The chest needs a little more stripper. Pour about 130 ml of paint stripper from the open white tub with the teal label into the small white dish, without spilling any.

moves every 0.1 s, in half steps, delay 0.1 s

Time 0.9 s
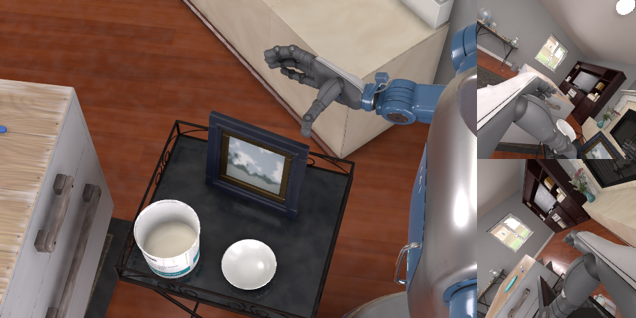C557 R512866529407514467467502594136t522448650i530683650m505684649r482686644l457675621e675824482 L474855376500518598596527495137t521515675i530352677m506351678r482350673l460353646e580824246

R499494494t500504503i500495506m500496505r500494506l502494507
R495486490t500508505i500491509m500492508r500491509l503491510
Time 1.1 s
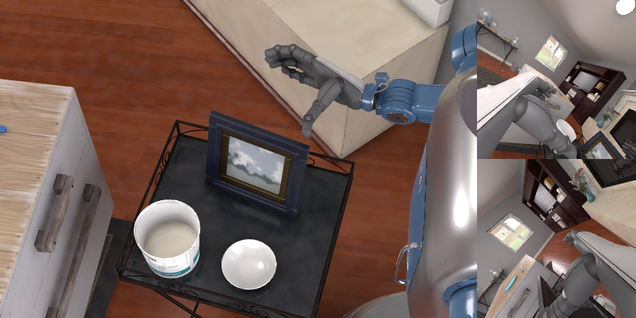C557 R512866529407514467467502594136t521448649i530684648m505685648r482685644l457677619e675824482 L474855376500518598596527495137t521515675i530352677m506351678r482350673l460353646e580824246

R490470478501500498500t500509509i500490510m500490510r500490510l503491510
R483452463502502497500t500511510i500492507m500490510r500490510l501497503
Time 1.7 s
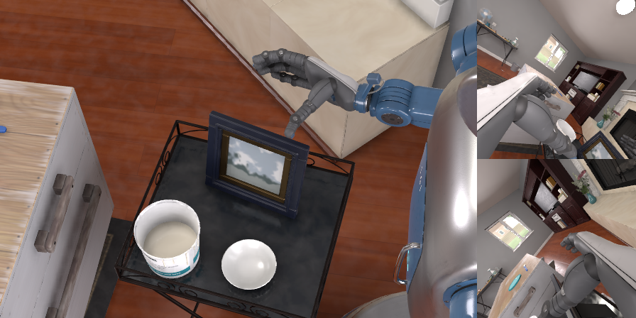C557 R506853517407518468468502595136t521463663i530670662m505672663r482672658l460665632e674827471 L474855376500518598596527495137t521515675i530352677m506351678r482350673l460353646e580824246

R458438423503502495500t500501499
R458446420501502494500t500498498i500499501m500499501e458536427
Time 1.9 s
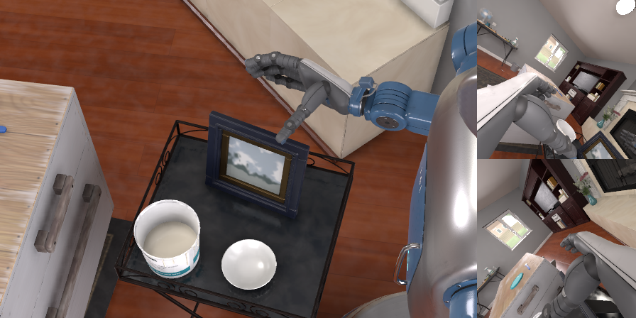C557 R501846509407521470469501595136t521463663i530669663m506670664r482671659l460666632e671831462 L474855376500518598596527495137t521515675i530352677m506351678r482350673l460353646e580824246

R455458416502500492500t500503502i500496502m500498501
R453468412504500493500t500498499i500500499m500500501e447532433
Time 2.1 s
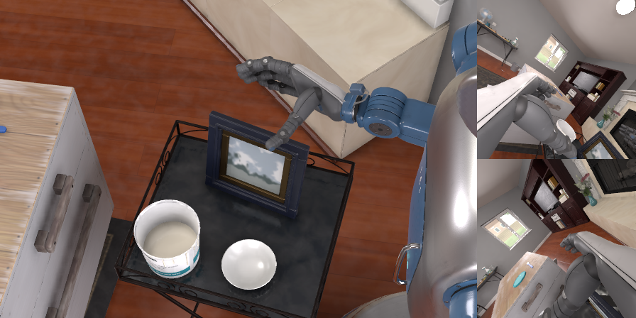C557 R497840501407524471471502596136t522466664i530668664m506669664r482670659l460666631e666836452 L474855376500518598596527495137t521515675i530352677m506351678r482350673l460353646e580824246

R452486410503500495500i500501499m500501500e452526447
R453508412501500494500e460520466
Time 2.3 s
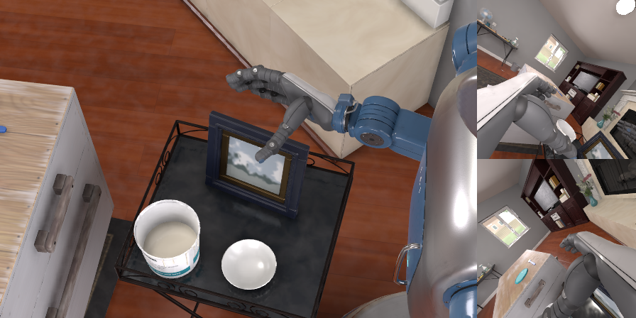C557 R491837491408528473472501596136t521465664i530666664m506668665r482670659l460666631e660839444 L474855376500518598596527495137t521515675i530352677m506351678r482350673l460353646e580824246

R457534422501500494500i500501500e469516481
R463560435501500494500e480512495
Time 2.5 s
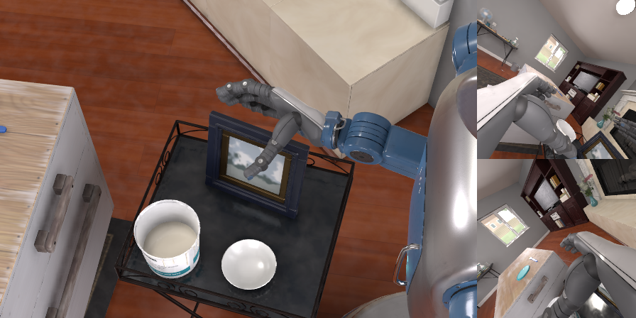C557 R486838481408530474473501596136t522464663i530668663m506669665r482670659l460666631e655842438 L474855376500518598596527495137t521515675i530352677m506351678r482350673l460353646e580824246

R471582447501500494500e488508509
R477592460e491508515
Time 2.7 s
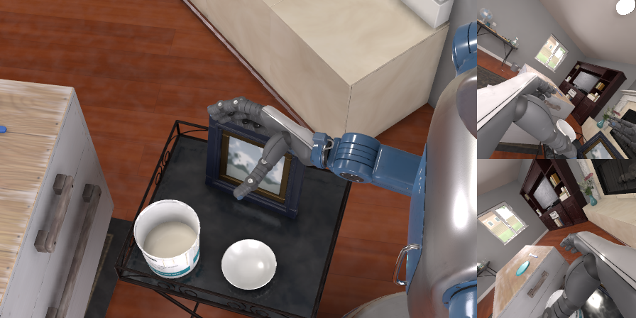C557 R481844474409533475474501597136t522464663i530669663m506669665r482670659l460666631e652843435 L474855376500518598596527495137t521515675i530352677m506351678r482350673l460353646e580824246

R483596471501498498500e492508521
R488600478502498497500e491510523
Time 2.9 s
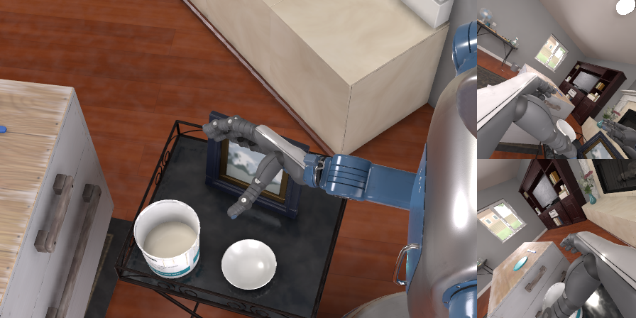C557 R478854469409534476474500597136t522464663i530669663m506669665r482670659l460666631e651844436 L474855376500518598596527495137t521515675i530352677m506351678r482350673l460353646e580824246

R492602486500500496500e487510520
R495604490e486512519
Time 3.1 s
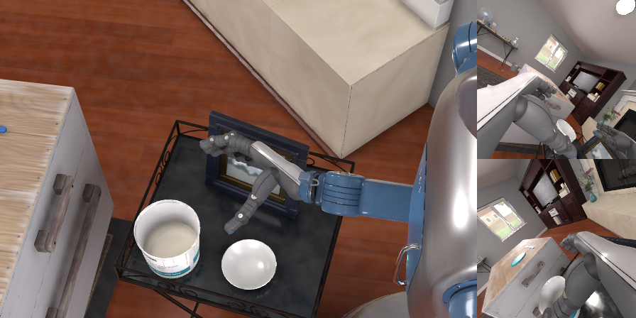C557 R476865466410535476474499596136t522464663i530669663m506669665r482670659l460666631e650845437 L474855376500518598596527495137t521515675i530352677m506351678r482350673l460353646e580824246

R494596494e482512517
R496586495501500498500e482512515
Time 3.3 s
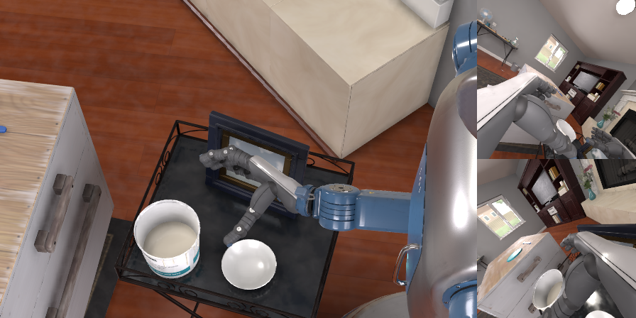C557 R475877465410536476474500597136t522464663i530669663m506669665r482670659l460666631e648846438 L474855376500518598596527495137t521515675i530352677m506351678r482350673l460353646e580824246

R499572497e484510518
R500558500e486508522
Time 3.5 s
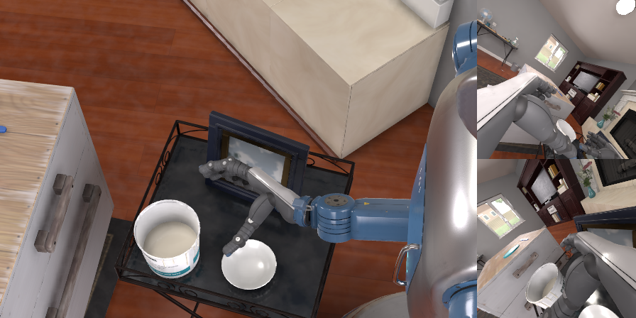C557 R475887464410536476474500596136t522464663i530669663m506669665r482670659l460666631e646847439 L474855376500518598596527495137t521515675i530352677m506351678r482350673l460353646e580824245

R500540500499500497500e490508527
R502526501e495506527
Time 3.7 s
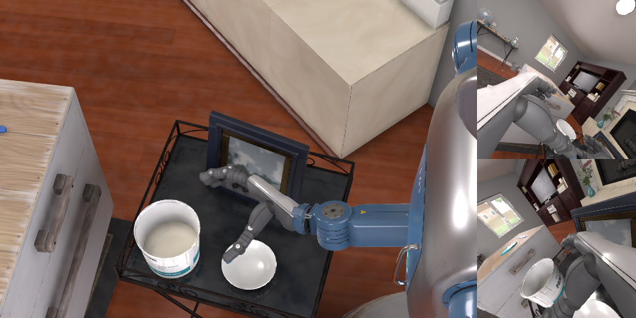C557 R474893464410536476474499597136t522464663i530669663m506669665r482670659l460666631e644848440 L474855376500518598596527495137t521515675i530352677m506351678r482350673l460353646e580824246

R502512501e498504522
Re498502511
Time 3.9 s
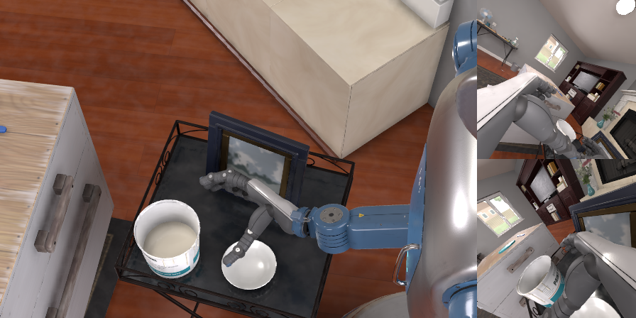C557 R474897464410537476474500597136t522464663i530669663m506669665r482670659l460666631e644848443 L474855376500518598596527495137t521515675i530352677m506351678r482350673l460353646e581824246

R502500501
hold
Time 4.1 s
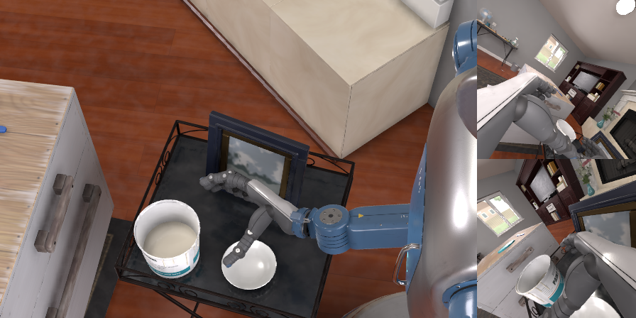C557 R474897464410537476474500597136t522464663i530669663m506669665r482670659l460666631e644849444 L474855376500518598596527495137t521515675i530352677m506351678r482350673l460353646e580824246

hold
hold
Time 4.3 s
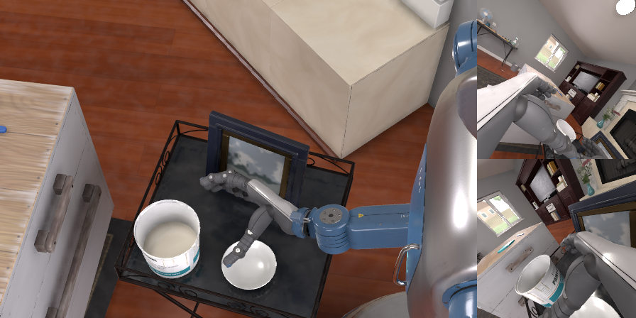C557 R474897464410537476474500597136t522464663i530669663m506669665r482670659l460666631e644849444 L474855376500518598596527495137t521515675i530352677m506351678r482350673l460353646e580824246

hold
R502498501
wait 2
R494502501
R486506501
